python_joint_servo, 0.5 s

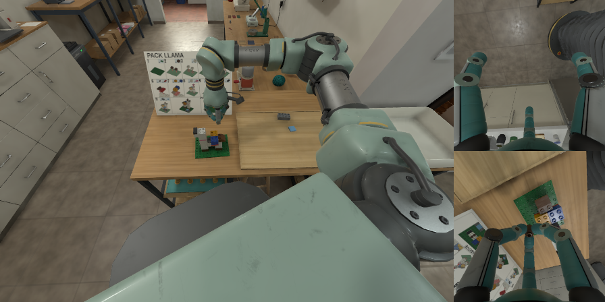R joints 92 40 -94 99 -122 105 104, 513 -204 994, 0 -1 -100, -21 98 -1, 10, tips 0 -13 146, 11 6 147, -12 6 146. L joints 17 110 1 121 -103 117 -100, 291 449 1166, 0 0 -100, 0 -100 0, 142, tips 0 82 147, 71 -41 147, -71 -41 147. Torso joints 415. Base. Head -27 56. Camera 88 -31 1438, 50 -25 -83, -45 -89 0
right.servo_j([1.608, 0.691, -1.649, 1.725, -2.136, 1.831, 1.814])
right.gripper.move(0.010)
right.move_thumb(0.000, -0.013, 0.146)
right.move_index(0.011, 0.006, 0.147)
right.move_middle(-0.012, 0.006, 0.146)
left.servo_j([0.290, 1.917, 0.012, 2.113, -1.802, 2.034, -1.737])
left.gripper.move(0.142)
left.move_thumb(0.000, 0.082, 0.147)
left.move_index(0.071, -0.041, 0.147)
left.move_middle(-0.071, -0.041, 0.147)
torso.move(0.415)
base.move(0.000, 0.000, 0.000)
head.move(-0.468, 0.978)

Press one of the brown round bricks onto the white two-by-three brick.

right.servo_j([1.611, 0.559, -1.604, 1.751, -2.144, 1.881, 2.011])
right.gripper.move(0.000)
right.move_thumb(0.000, -0.003, 0.141)
right.move_index(-0.002, -0.001, 0.138)
right.move_middle(0.001, -0.001, 0.139)
left.servo_j([0.290, 1.918, 0.015, 2.115, -1.801, 2.034, -1.734])
